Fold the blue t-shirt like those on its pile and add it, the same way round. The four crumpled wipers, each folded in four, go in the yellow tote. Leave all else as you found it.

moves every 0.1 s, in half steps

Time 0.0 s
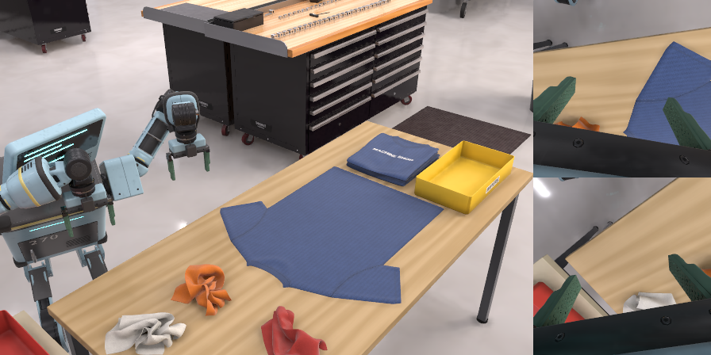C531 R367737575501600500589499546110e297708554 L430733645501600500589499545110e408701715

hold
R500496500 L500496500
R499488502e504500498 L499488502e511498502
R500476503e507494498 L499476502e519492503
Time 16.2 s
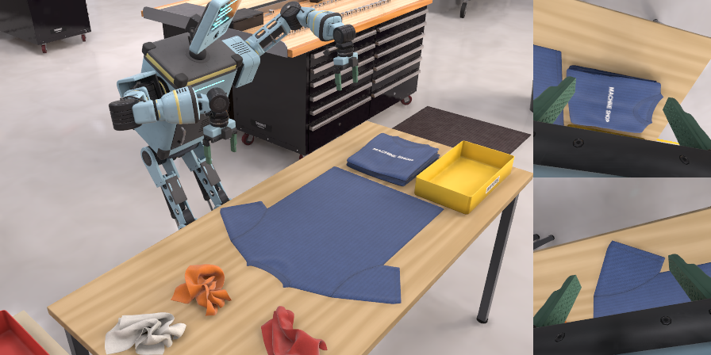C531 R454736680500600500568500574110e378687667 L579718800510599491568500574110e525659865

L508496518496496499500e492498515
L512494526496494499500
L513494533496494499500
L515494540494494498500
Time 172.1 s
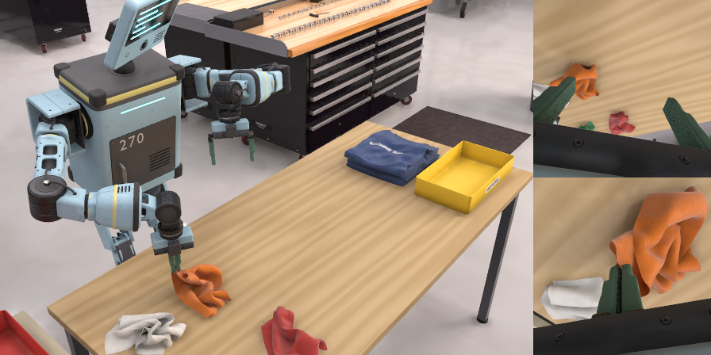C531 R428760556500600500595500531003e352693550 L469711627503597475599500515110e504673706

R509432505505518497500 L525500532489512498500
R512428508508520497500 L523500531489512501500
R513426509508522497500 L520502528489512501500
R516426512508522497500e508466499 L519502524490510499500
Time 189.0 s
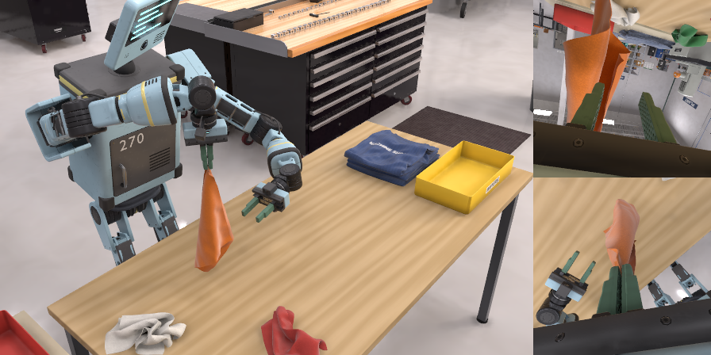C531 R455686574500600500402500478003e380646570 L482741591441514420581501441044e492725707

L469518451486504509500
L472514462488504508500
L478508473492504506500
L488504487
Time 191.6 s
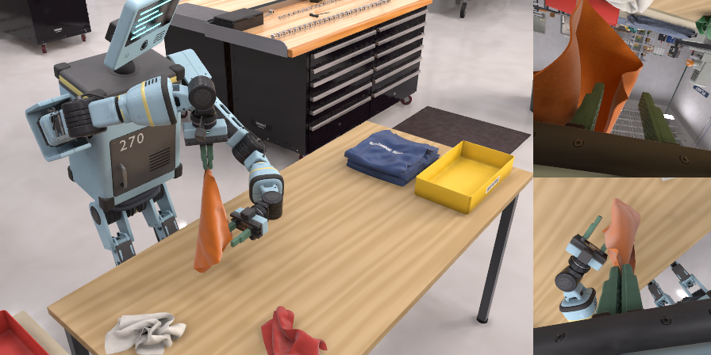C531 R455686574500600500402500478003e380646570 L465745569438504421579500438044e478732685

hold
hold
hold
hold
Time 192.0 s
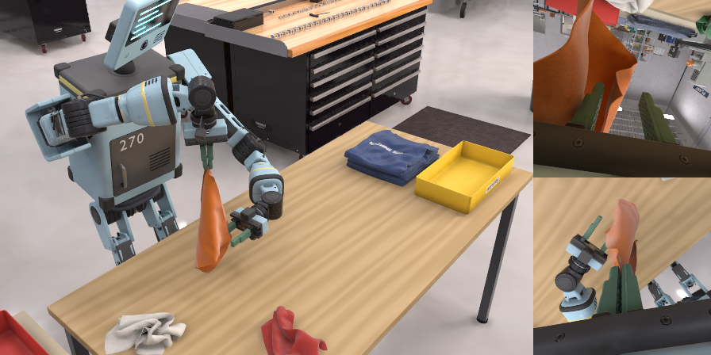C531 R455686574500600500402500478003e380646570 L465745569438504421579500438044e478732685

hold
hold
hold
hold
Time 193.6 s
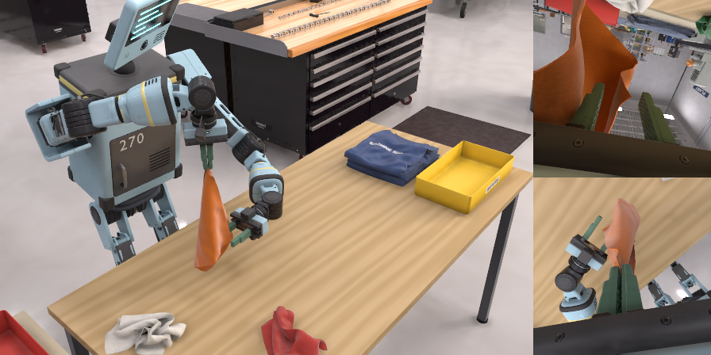C531 R455686574500600500402500478003e380646570 L465745569438504421579500438044e478732685

hold
hold
hold
hold
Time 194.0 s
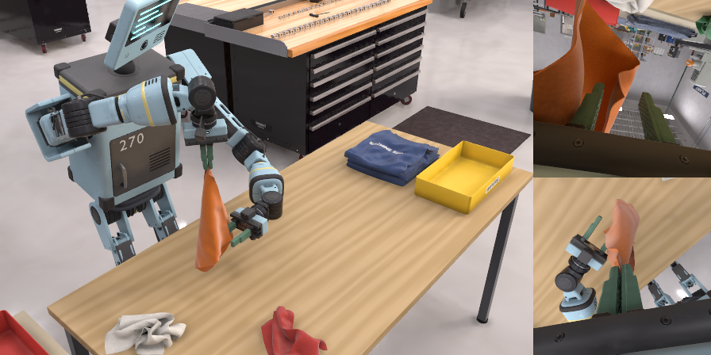C531 R455686574500600500402500478003e380646570 L465745569438504421579500438044e478732685

hold
hold
hold
hold
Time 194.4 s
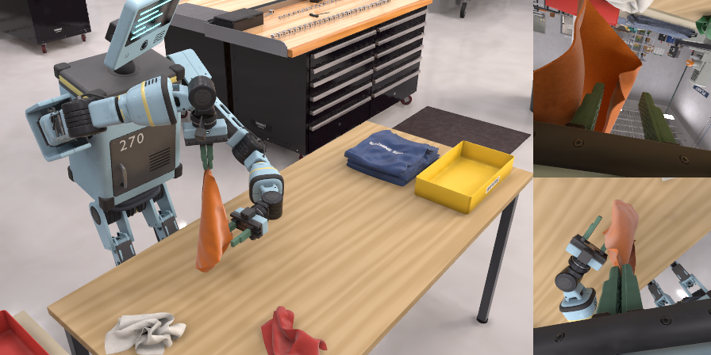C531 R455686574500600500402500478003e380646570 L465745569438504421579500438044e478732685

hold
hold
hold
hold
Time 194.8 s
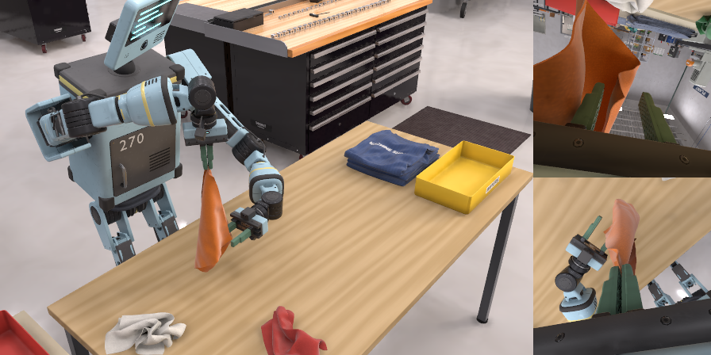C531 R455686574500600500402500478003e380646570 L465745569438504421579500438044e478732685

hold
hold
hold
hold
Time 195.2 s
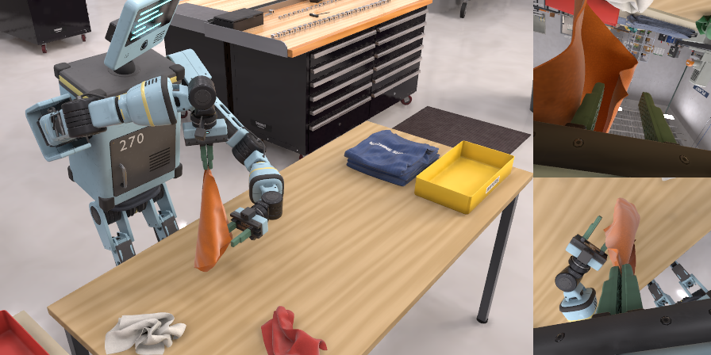C531 R455686574500600500402500478003e380646570 L465745569438504421579500438044e478732685

hold
hold
hold
hold
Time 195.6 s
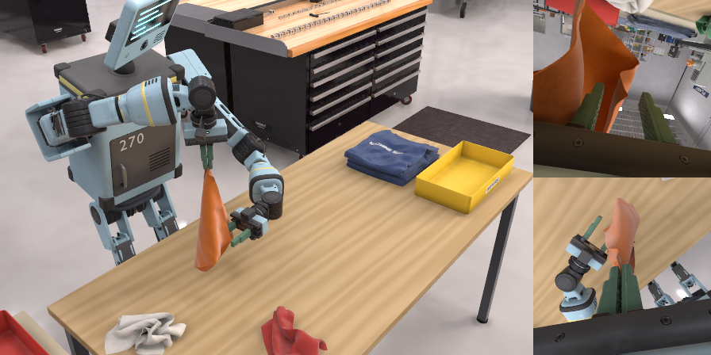C531 R455686574500600500402500478003e380646570 L465745569438504421579500438044e478732685

hold
hold
hold
hold
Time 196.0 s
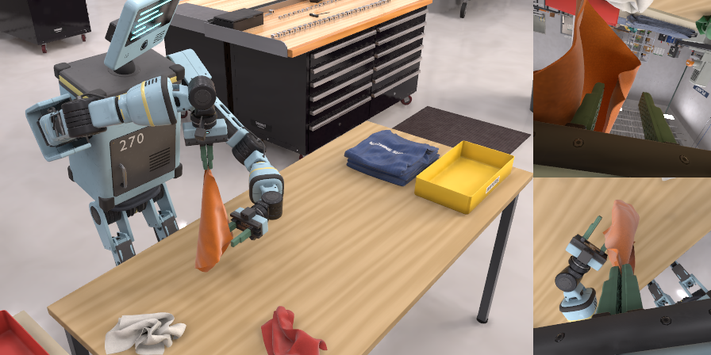C531 R455686574500600500402500478003e380646570 L465745569438504421579500438044e478732685

hold
hold
hold
hold
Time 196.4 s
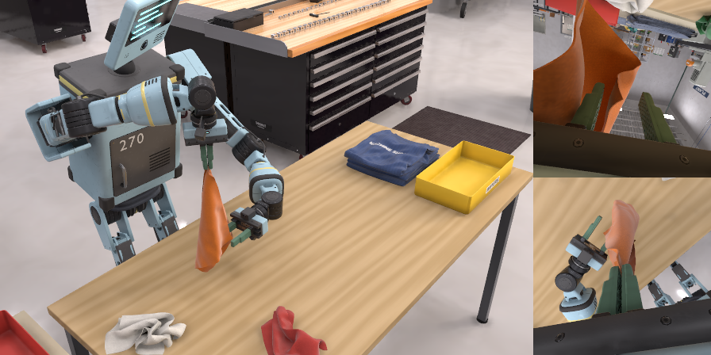C531 R455686574500600500402500478003e380646570 L465745569438504421579500438044e478732685

L500500500500500500460
L500500500500500500460
L500500500500500500462
hold
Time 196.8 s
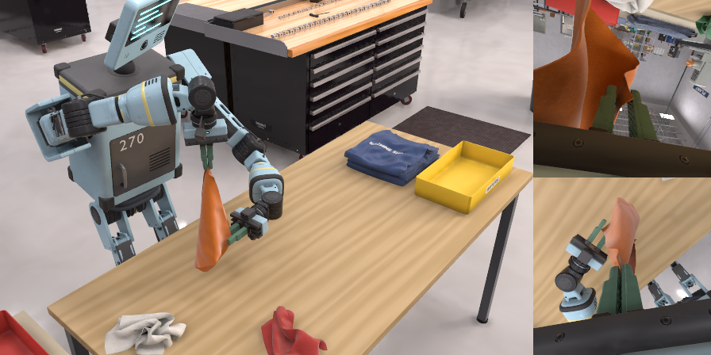C531 R455686574500600500402500478003e380646570 L465745569438504421579500438009e478732685

hold
hold
hold
hold
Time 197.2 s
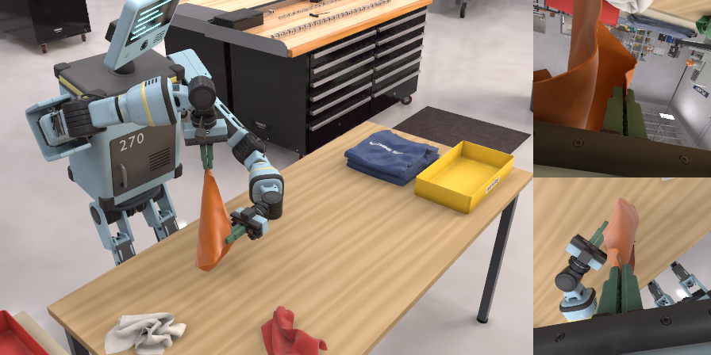C531 R455686574500600500402500478003e380646570 L465745569438504421579500438002e478732685

hold
hold
hold
R500500500500494500500 L505498507503500497500
R500500500500484500500 L508498515507502495500
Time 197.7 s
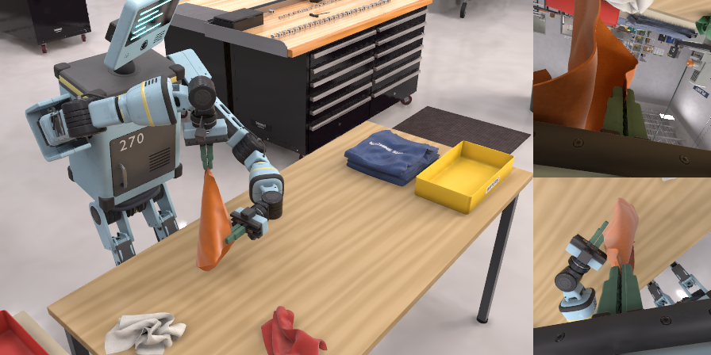C531 R455686574500600500403500476003e380646570 L466745570438505421579499438002e479732686

R502500501500474500500 L516496525509502492500
R503502500500468500500 L519492530511502491500
R503504500500464500500 L523490534514502491500
R503506500500462500500 L523490534514502491500
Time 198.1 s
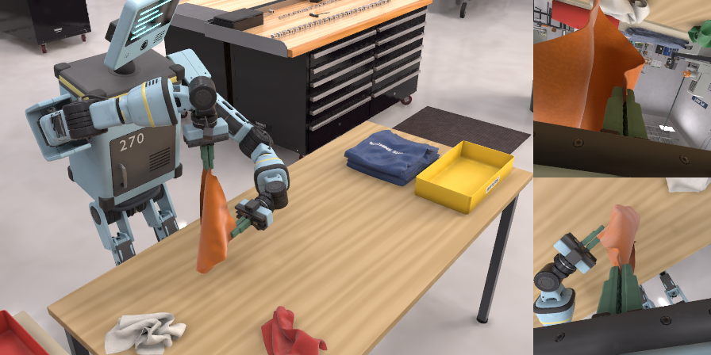C531 R456687574500600500411500455003e380647570 L470743576438515423578500437002e485728692

R503506500500464500500 L525488532512502489500
R503506500500464500500 L525486532513502488500e534462528
R503506500500464500500 L525484532515502489500e534458525
R504508501500462500500 L528484532514502491500e530460524
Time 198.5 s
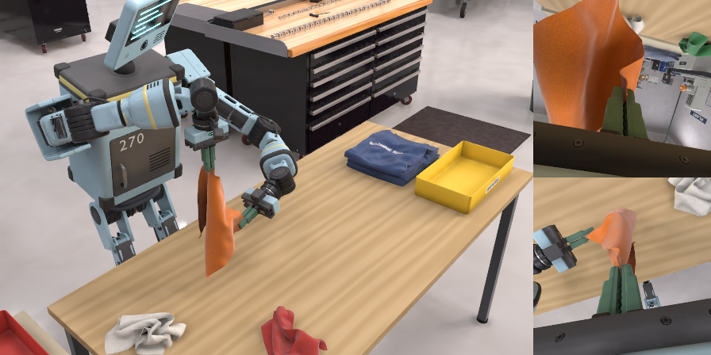C531 R456688574500600500426500432003e381649569 L475740583439527426577500436002e492720698

R506508500500464500500 L526484531515504489500
R506508500501464498500 L529482531515504486500
R506510500503464497500 L529480531516502485500
R507512498504464495500 L529482531519502485500
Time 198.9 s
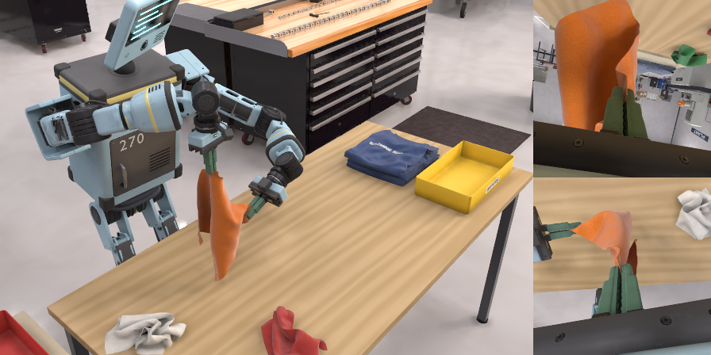C531 R458690574501600500448501415003e382651569 L481736589441541430576500435002e498712702

R508512497502464494500 L530478529519502485500
R510514495501464496500 L532476531519502485500
R510516495503464497500 L533474529519502485500
R511518496504464495500 L533472529519502485500
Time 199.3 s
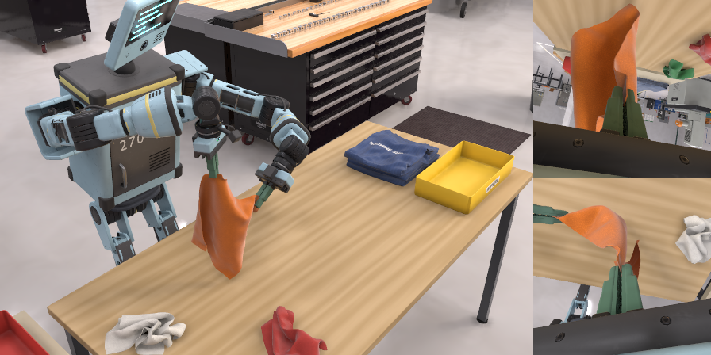C531 R460693573503600503472503404003e382654568 L488731596446556438575500434002e501702704

R511520496502464494500 L533472529517502483500e511448502
R512518495502464494500 L530472526519502482500
R512518495502464494500 L530472524520502483500
R511522496504464495500 L528478522519502485500
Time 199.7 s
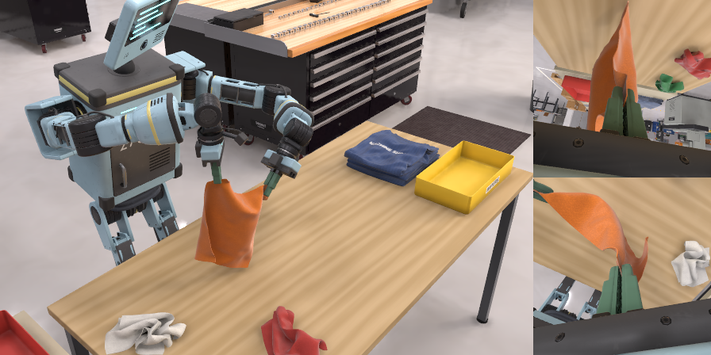C531 R462697572506600506500506400003e383658567 L494725601453571447574500433002e503691704

R512520495502464494500 L527478521519502485500
R512518495501464493500 L527478521520500483500
R512518495501464490500 L525476520519500482500
R512520495501466490500 L524478518519500482500
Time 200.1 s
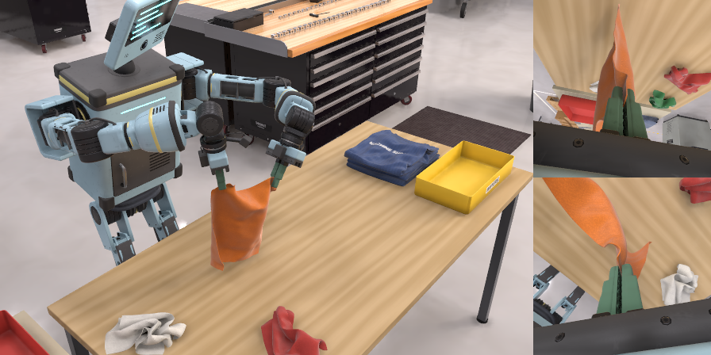C531 R465701571509599509527506404003e384662566 L500720606462582458574500433002e503684702

R512522495502466489500 L524478516520500483500
R512522495504466490500 L524480516520500483500
R511524494502466491500 L522480514517500483500
R512522495501464490500 L522480514517500483500
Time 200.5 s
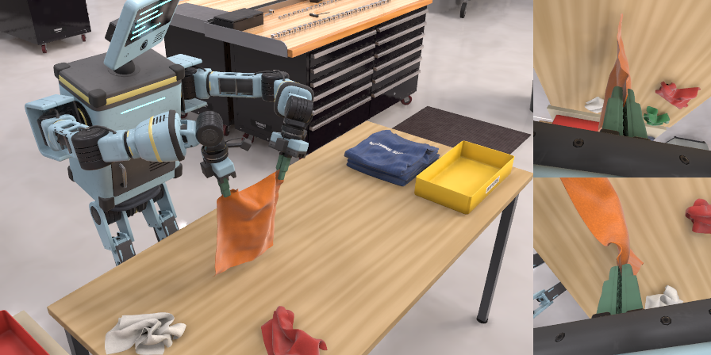C531 R467706570514598513551504414003e384666565 L505716609473591470574500433002e502677699

R514522496502464489500 L521480513520500483500e492462479
R512522495502466489500e504514498 L519482512520500483500
R510520495501472493500 L515484508515500486500
R508510497501480493500 L512486505509500489500
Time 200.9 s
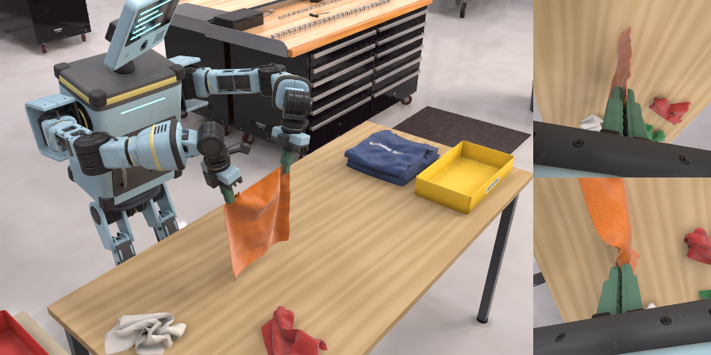C531 R470710569517597518571500429003e384669565 L509712611484597482574500433002e500670695

L505498504507500495500
R501504498500498500500 L502500501
hold
hold
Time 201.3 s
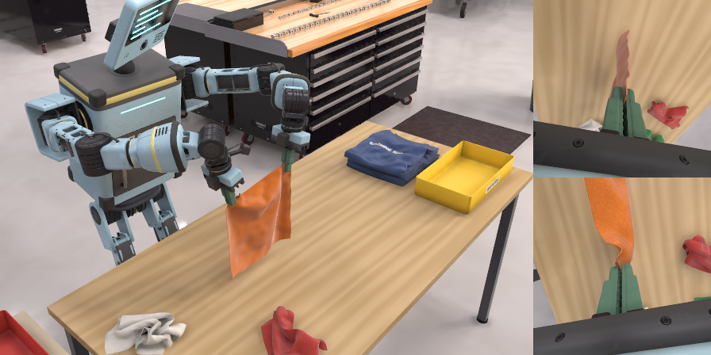C531 R471712569517597519574500432003e385670565 L510711612486598485574500433002e500669693

hold
hold
hold
hold
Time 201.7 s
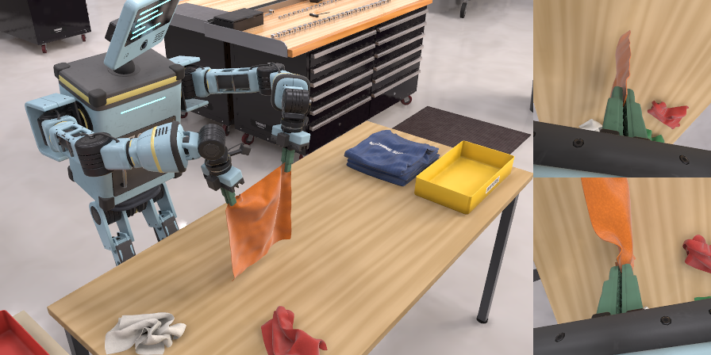C531 R470712569517597519573500432003e385670565 L510712612486598485574500433002e500669693

hold
hold
hold
hold
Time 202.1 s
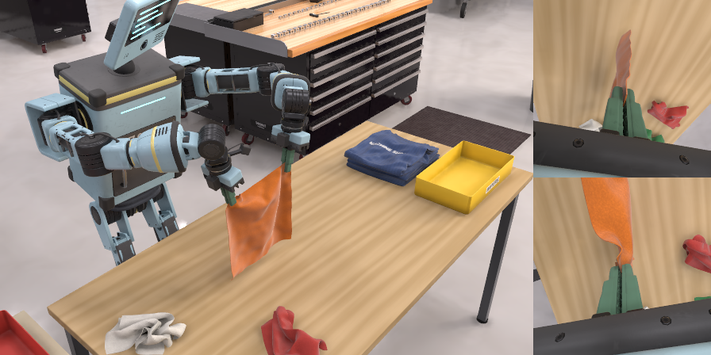C531 R470712569517597519573500432003e385670565 L510712612486598485574500433002e500669693

hold
hold
hold
hold
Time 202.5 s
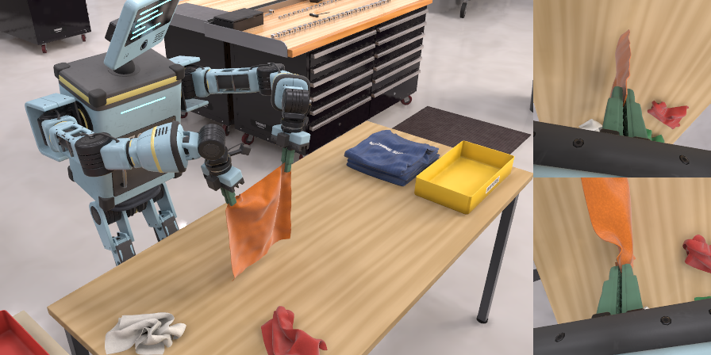C531 R470712569517597519573500432003e385670565 L510712612486598485574500433002e500669693

R499500502 L499500502
R492506506499498502500 L492506506501502498500
R485512514497498503500 L485512514503502497500
R476520521496500505500 L476520521504500495500
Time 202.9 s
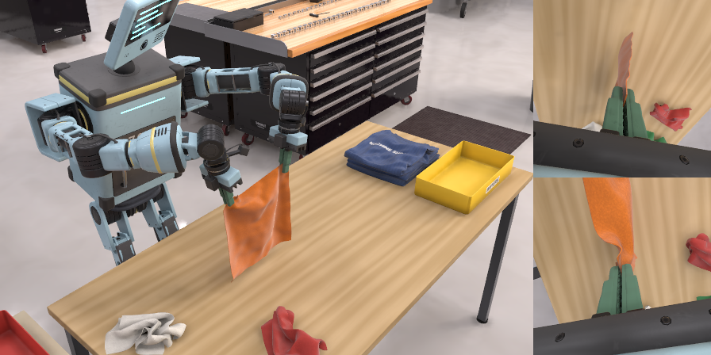C531 R468714571516597517574500433003e384670564 L508713614487598486574500432002e500669695

R469524529493500505500 L471526527505500494500
R465528531493498505500 L468530530505500494500
R465528531493498505500 L467530532504500495500
R466528529494500500500 L468528530498500496500
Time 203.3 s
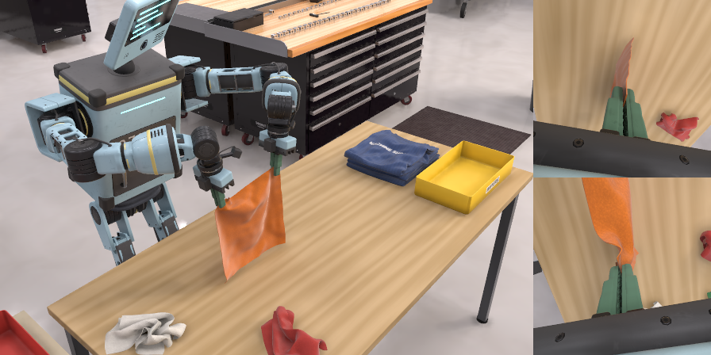C531 R461720577513598512574499433003e379672560 L500720620492599489574499433002e502671701

R468528528495500496500 L469528529495502496500
R468530528497500495500 L469530529494502495500
R468530528494500495500 L468532528495500493500
R468532528495500496500 L469530529497500495500e506504532
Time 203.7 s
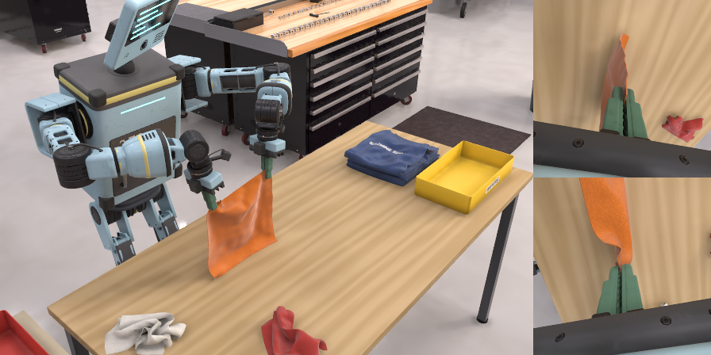C531 R455726584517598508574493433003e372674557 L494726626496599485573493432002e504674709

R468532528497500495500 L469530529495500496500e505504531
R468532528 L471532527
R468528528497500497500 L469530526497500497500
R468532528e484504494 L469534529
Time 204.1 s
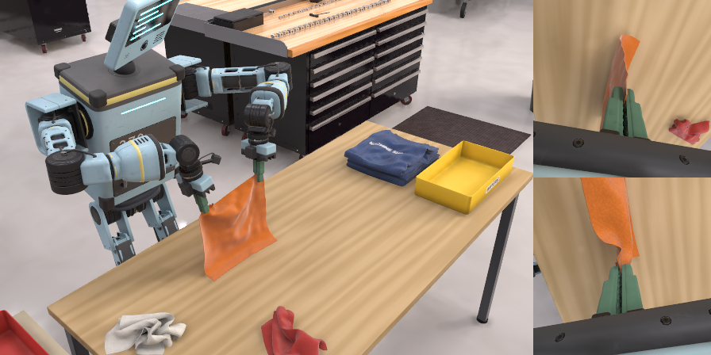C531 R448733590519598506574490433003e368677554 L487733633498598483573489433002e505676715

R468532528498500499500 L469534529497500497500
R469532526497500497500 L471532527497500497500
R468534528497500497500 L469534526
R468532528 L468532528498500499500
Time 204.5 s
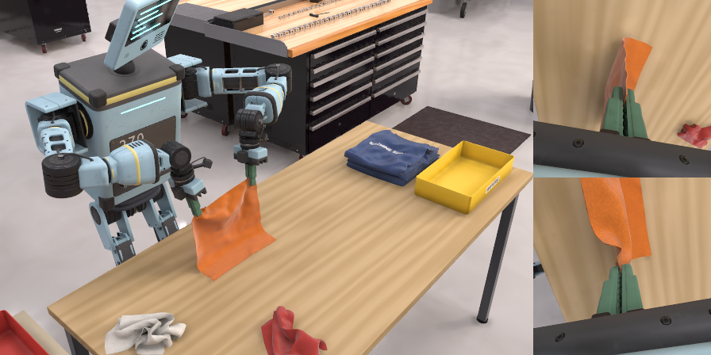C531 R441740596521598504574487434003e365678553 L481740639500598481573487433002e505679720

R469532526 L469532529
R468534528 L469534529
R466534529502500501500 L469534529502502501500
R468532528503500503500 L468534528503502503500
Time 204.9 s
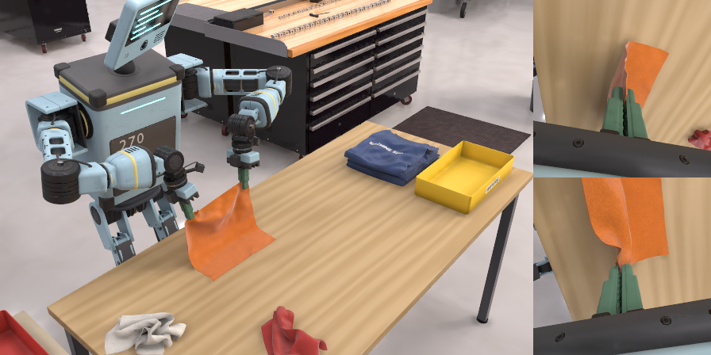C531 R434747602521598505574488434003e363682552 L474747645500598481573488433002e505683724

R468532528503500503500 L468534528503500503500
R466534529503500503500 L469534529503500503500e499510507
R468532528503500503500 L469532529503500503500
R475526523 L475526523
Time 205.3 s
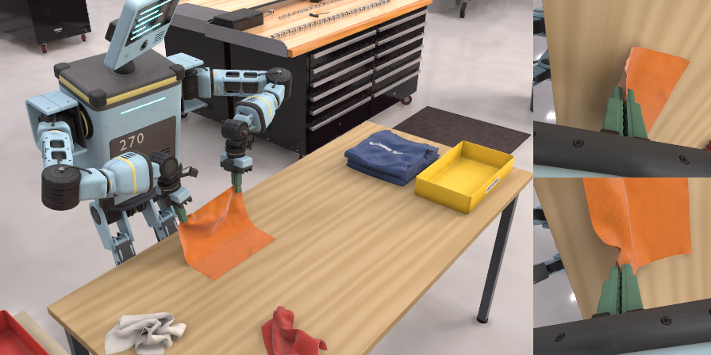C531 R428754608519598507574491433003e362687552 L467754651498599484573490433002e505686725

R481518515502500501500 L481520515500500503500
R491510508 L491510508
hold
hold
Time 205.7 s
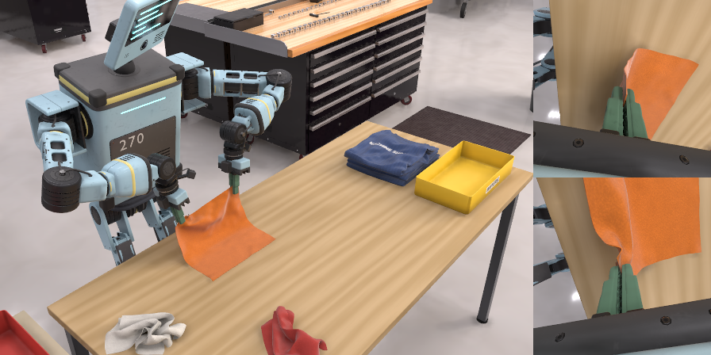C531 R426756609518598507574491433003e362689552 L466756653497599484573491433002e505687726

hold
hold
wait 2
R507502495500500506500 L507502495504500501500
R513504488504500511500e513492503 L515504492509500505500
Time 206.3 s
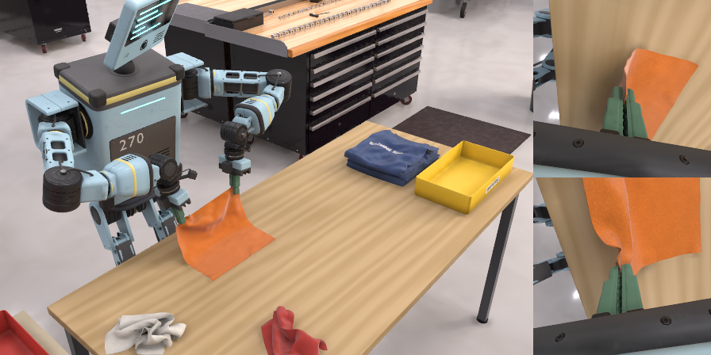C531 R427756609516598508574494433003e362688552 L467757652496599486573493432002e505687725

R520506480507500514500 L523506486515500510500
R525508474507500517500 L528508480518498513500
R527512473507500519500 L530510475518500513500
R528514474505500518500 L530512475516500512500
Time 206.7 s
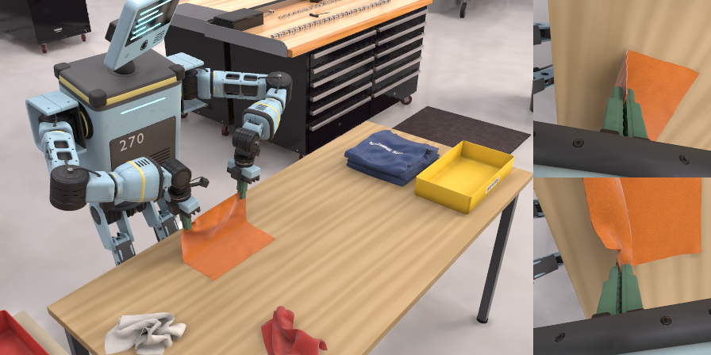C531 R432758603503599513574507433003e366688554 L473759647487599498573509433002e505687719

R527516476507500514500 L528514477516500512500
R528516474506500511500 L528516477515500510500
R527520476506500508500 L525518477512500511500
R525522477506500508500 L525522477509500511500
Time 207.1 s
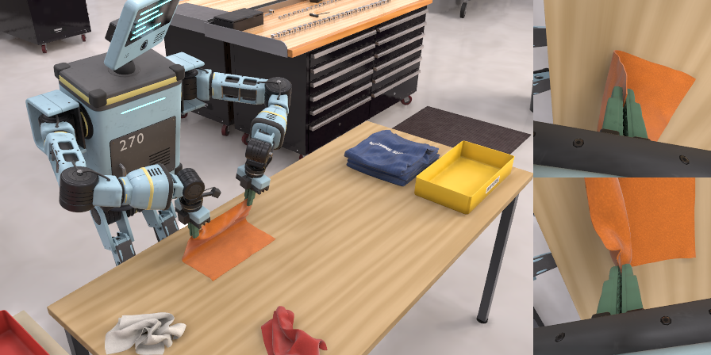C531 R438762598495598518573516434003e371691556 L478762642479597508572521434002e504690711

R525524477506500508500 L527524478509500511500
R525524477505502507500 L525524477509500511500e493512462
R526526480506502505500 L523524477509498511500e490512460
R524526479506500505500 L524526479511498509500e489516458
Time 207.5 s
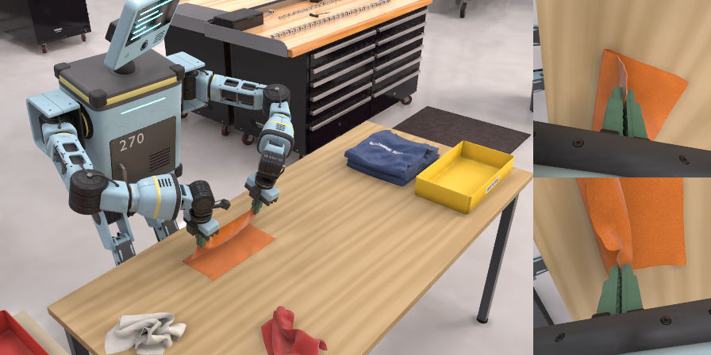C531 R443768593490597523572523434003e376695559 L484767637471594515570532437002e503693703

R523526480505500507500 L523528480509500511500
R522530482505500507500 L522532482509500511500
R523530480506500505500 L522530482508500509500
R522532482506500505500 L522530482509500508500
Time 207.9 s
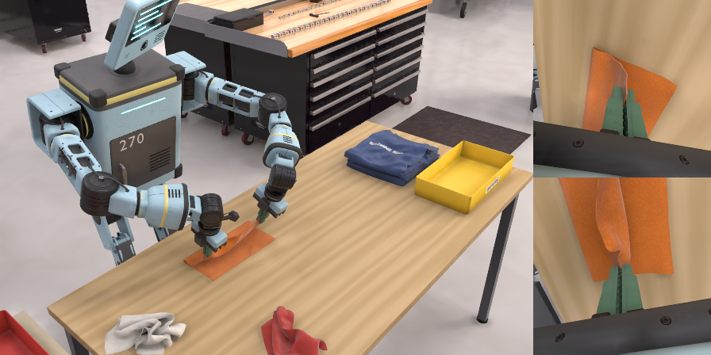C531 R448774588486595527571529435003e381700564 L489774633463591521567542439002e499698694

R520534483505500507500 L520534483509500508500
R519532485503500505500 L517532483509500508500
R513528488503500503500 L513528488506500508500
R509520492503500503500 L508518491505500504500
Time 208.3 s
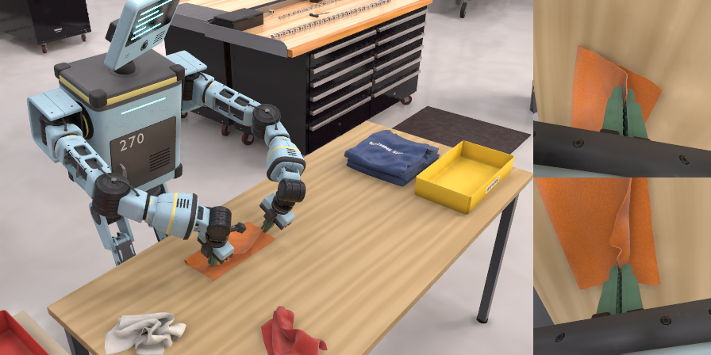C531 R451780585482594531569534437003e387705570 L492780630458587526565549442002e493704684

R504510495 L504510495502500501500
hold
hold
L500500500502500501500
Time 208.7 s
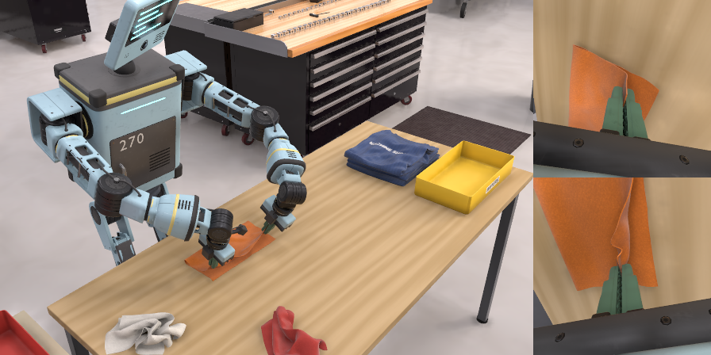C531 R451781585482593531569535437003e388705571 L492781630458587527565549442002e492705682

hold
L500500500
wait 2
R499496502 L499496502
R497492503 L496492502
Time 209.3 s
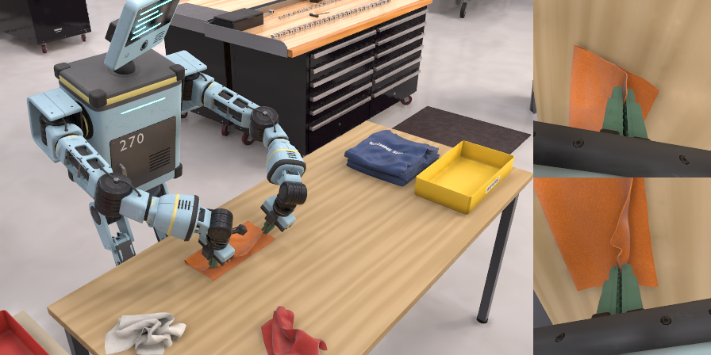C531 R451781585482593531569534437003e388705571 L492781630457586527564550442002e492705682

R496486505 L493486505
R492486506 L491486508
R491494508 L489494509
R489504509 L489504509
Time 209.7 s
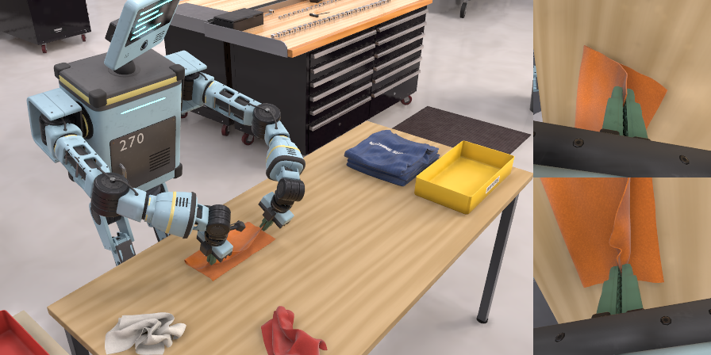C531 R450779586482593531569534437003e386704569 L491779631458586527564550442002e494704685

R492512509 L492512506
R496518505 L496516505
R499516502 L497516503
R499512502 L499514502
